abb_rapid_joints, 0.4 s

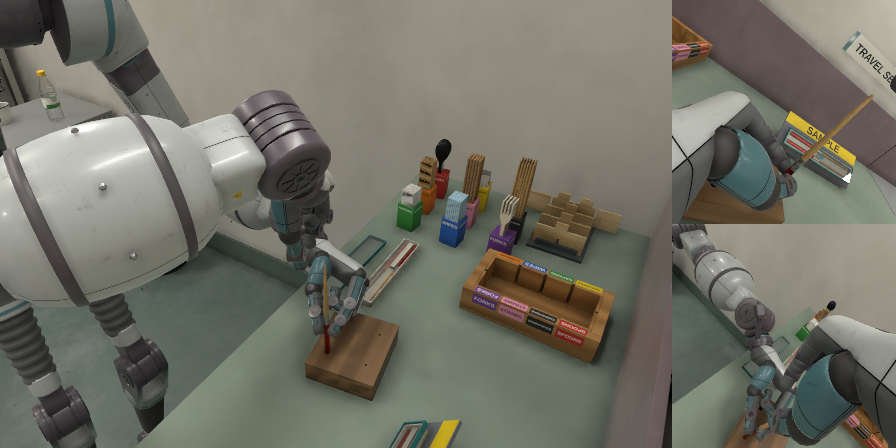R joints 94 14 -84 93 104 -66 -45, 558 223 260, 1 1 -100, -46 89 0, 15, tips 21 33 153, 23 83 155, 9 54 93. L joints -4 23 6 117 56 -29 44, 579 246 95, 47 -81 -34, -87 -50 -1, 0, tips 22 -45 153, 24 -69 155, 9 -55 78. Torso joints 533. Camera 976 -158 706, -56 59 -58, 73 68 0
T_ROB_R: MoveAbsJ [93.6,14.4,-83.7,92.6,104.3,-65.7,-45.2], vmax, fine, tool0;
T_ROB_R: g_MoveTo 15.0;
T_ROB_R: Set_thumb [21.1,33.3,153.0];
T_ROB_R: Set_index [22.7,82.9,155.0];
T_ROB_R: Set_middle [8.9,54.5,92.7];
T_ROB_L: MoveAbsJ [-3.5,23.0,5.6,117.0,55.9,-28.9,44.3], vmax, fine, tool0;
T_ROB_L: g_MoveTo 0.0;
T_ROB_L: Set_thumb [21.9,-45.3,152.9];
T_ROB_L: Set_index [24.4,-68.8,155.2];
T_ROB_L: Set_middle [8.6,-55.5,78.4];
Set_torso [533.2];

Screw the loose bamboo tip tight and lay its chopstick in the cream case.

T_ROB_R: MoveAbsJ [93.2,20.4,-83.4,104.0,107.1,-69.1,-48.8], vmax, fine, tool0;
T_ROB_R: g_MoveTo 30.5;
T_ROB_R: Set_thumb [21.0,22.8,153.0];
T_ROB_R: Set_index [21.4,93.5,154.4];
T_ROB_R: Set_middle [8.9,54.5,92.1];
T_ROB_L: MoveAbsJ [-2.1,26.7,10.9,125.0,49.4,-42.5,51.6], vmax, fine, tool0;
T_ROB_L: Set_thumb [24.3,-57.2,149.0];
T_ROB_L: Set_index [26.2,-56.5,151.0];
T_ROB_L: Set_middle [8.6,-55.5,78.3];
